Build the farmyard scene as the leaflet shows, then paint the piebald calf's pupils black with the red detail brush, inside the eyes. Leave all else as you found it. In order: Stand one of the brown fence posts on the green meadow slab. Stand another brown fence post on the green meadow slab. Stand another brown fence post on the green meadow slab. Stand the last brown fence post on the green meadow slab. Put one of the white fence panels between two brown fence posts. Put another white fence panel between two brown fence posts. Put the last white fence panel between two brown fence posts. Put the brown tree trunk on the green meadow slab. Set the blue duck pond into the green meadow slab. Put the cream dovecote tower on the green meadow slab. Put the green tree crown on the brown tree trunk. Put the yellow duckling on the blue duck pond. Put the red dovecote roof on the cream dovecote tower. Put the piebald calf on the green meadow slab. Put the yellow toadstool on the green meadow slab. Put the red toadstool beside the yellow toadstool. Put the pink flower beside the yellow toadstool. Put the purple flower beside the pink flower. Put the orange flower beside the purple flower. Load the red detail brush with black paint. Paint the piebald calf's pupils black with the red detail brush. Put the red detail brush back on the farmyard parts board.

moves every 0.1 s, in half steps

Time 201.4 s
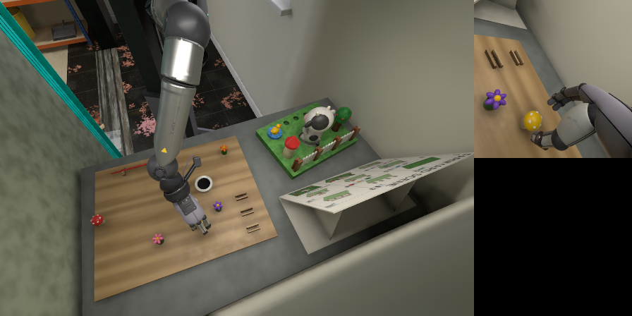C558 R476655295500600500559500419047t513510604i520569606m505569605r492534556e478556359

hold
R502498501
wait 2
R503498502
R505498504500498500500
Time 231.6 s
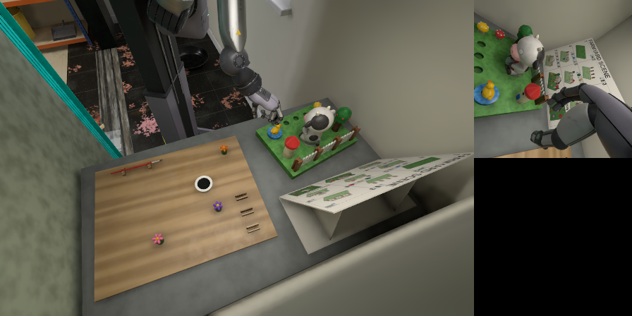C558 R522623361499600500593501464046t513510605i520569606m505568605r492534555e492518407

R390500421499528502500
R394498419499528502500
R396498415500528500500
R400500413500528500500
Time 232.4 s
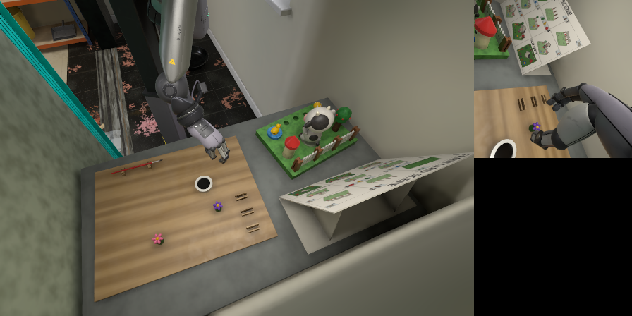C558 R485625330500600500575500434046t513510605i520569606m505568605r492534555e480522385

R413540406499528502500
R418548406500528500500
R421554409498530499500
R422558410498530499500
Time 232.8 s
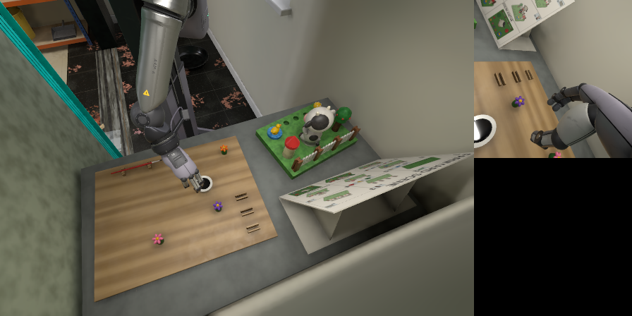C558 R470633314500600501563501422046t513510605i520569606m505568605r492534555e475532371

R424558408497528500500
R424560408499528502500
R424558408499528502500
R425560410497528500500e440586450
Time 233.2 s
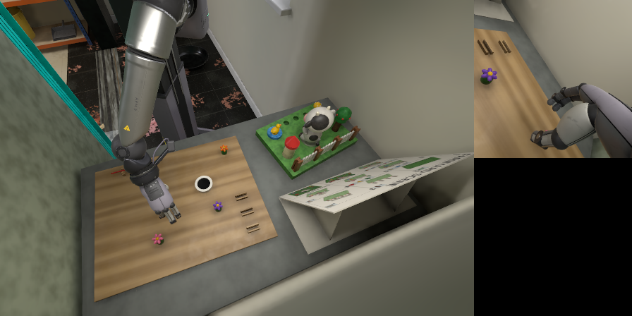C558 R456644298500600501549501413046t513510605i520569606m505568605r492534555e467545360

R432568417497526500500
R444572428498522499500
R465552454498514499500
R484526478
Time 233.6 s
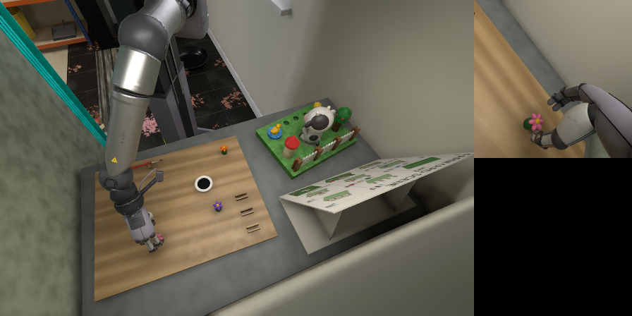C558 R446656285500600501537501407046t513510605i520569606m505568605r492534555e457560354

hold
R503498502497502500500
hold
hold
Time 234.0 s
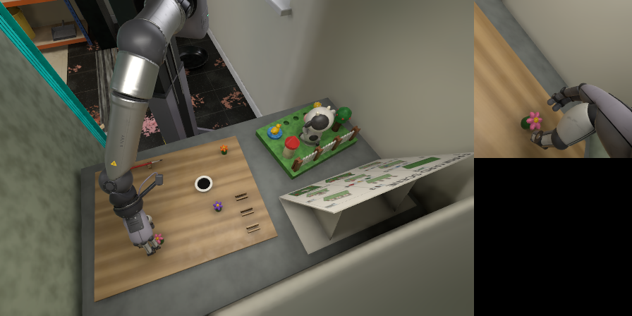C558 R445657284500600500536500407046t513510605i520569606m505568605r492534555e456561354

R502500501
R502510501
R503526502
R503536502
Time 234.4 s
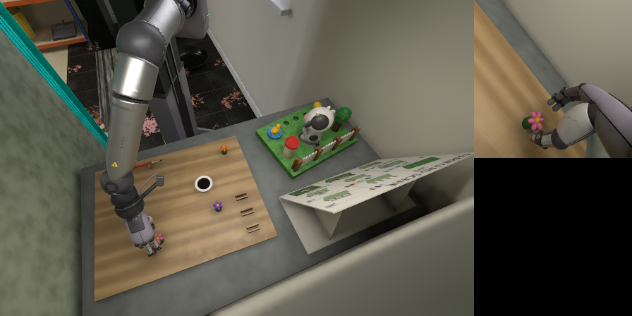C558 R445659284500600500536500407046t513510605i520569606m505568605r492534555e455563353

R502536501
R500524503
R500512503
hold
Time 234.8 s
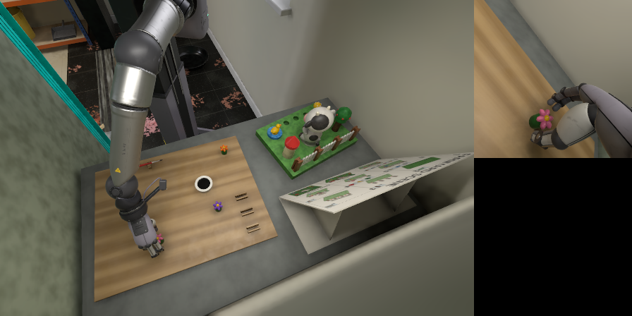C558 R446664284500600500536500407046t513510605i520569606m505568605r492534555e453566353

hold
Rt500505500i500495500m500495500
hold
Rt500505500i500495500m500495500
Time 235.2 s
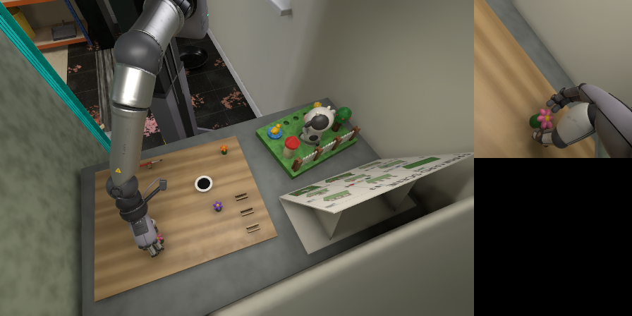C558 R446664284500600500536500407038t513514605i520564606m505564605r492534555e453566353

Rt500504500i500494500m500495500
Rt500504500i500494500m500495500
Rt500504500i500494500m500495500
Rt499505500i500494500m500495500
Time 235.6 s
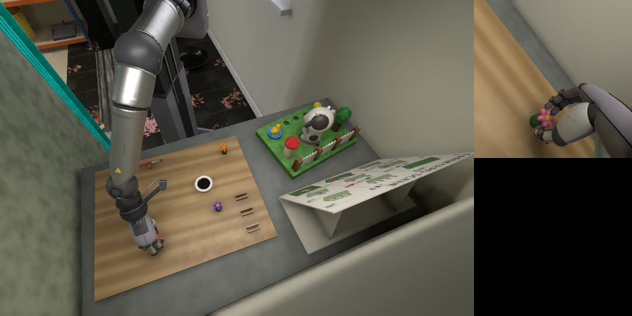C558 R446664284500600500536500407028t513518605i520558606m505558605r492534555e453566353

Rt499502500i500493500m500495500
Rt500500499i500499499m500495500
Rt501506499i500497499m500499500
Rt501512498i499496499m500499499r500500498
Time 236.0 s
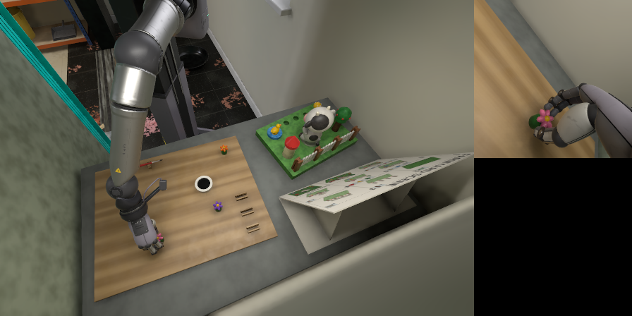C558 R446664284500600500536500407026t513517605i520556606m505556606r492534555e453566353

Rt501516497i499493498m500497498
R500494503t501513497r500500497
R500486503t501513497i499491498m500494498
R500466503r500500498
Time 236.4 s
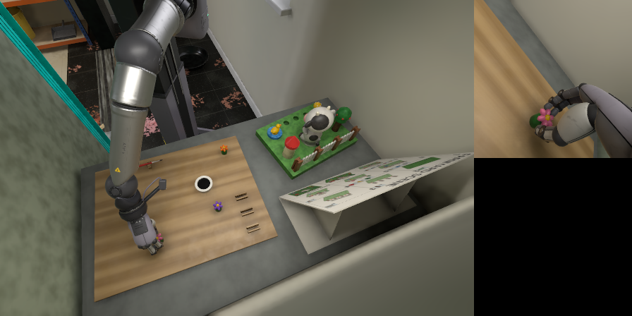C558 R445663284500600500536500407024t512519604i520556606m505556605r492534552e453566353

R502444504r500500498
R503440502
Rt502513497r500500498
R500482503
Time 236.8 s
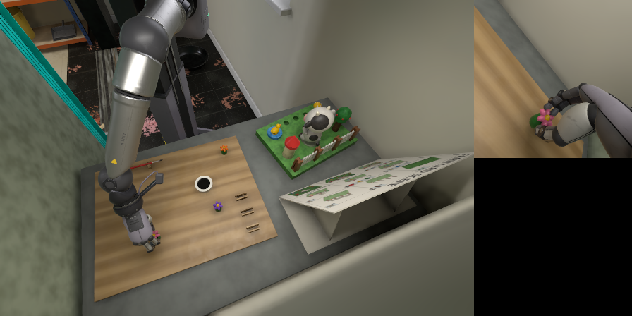C558 R446655284500600500536500407024t513519605i520556606m505556605r492534550e458560354

Rm500495498r500501498
hold
hold
Rr500501499
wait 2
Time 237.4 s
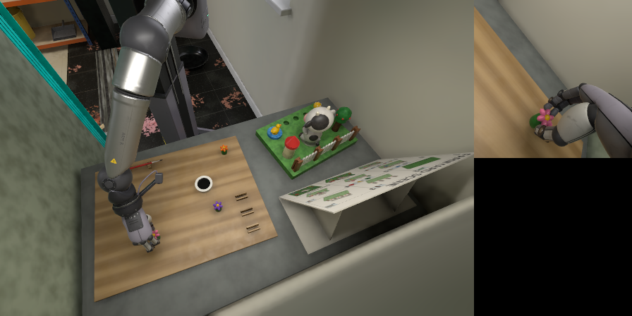C558 R446654284500600500536500407024t513519605i520556606m505556605r492536547e458560354

R503500502
hold
hold
hold
R517472528500494500500
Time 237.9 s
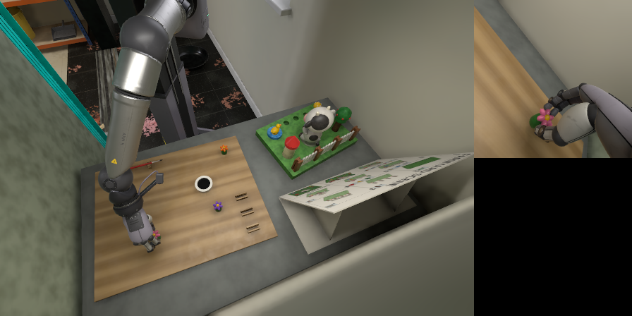C558 R446655284500600500536500407024t513519605i520556606m505556605r492536547e458560354

R537450555500488500500e532436521
R557444585500482500500
R568454603500480500500
R574466612503478500500
